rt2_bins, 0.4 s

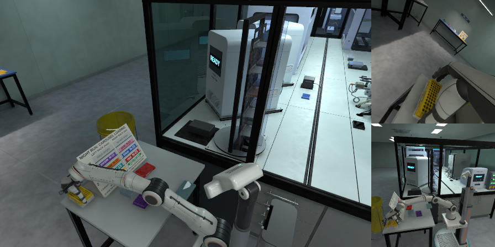R 889 162 57, 1 -6 -100, 100 -3 1, 134, tips 21 -11 176, 34 144 178, 9 143 178, -14 58 89, -31 56 82. Base. Camera -116 588 1094, 43 -73 -53, -87 -50 -1

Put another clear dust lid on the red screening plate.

0 110 131 149 129 129 132 42 128 138 128 128 119 128 128 119 128 128 128 131 129 127 130 128 128 128
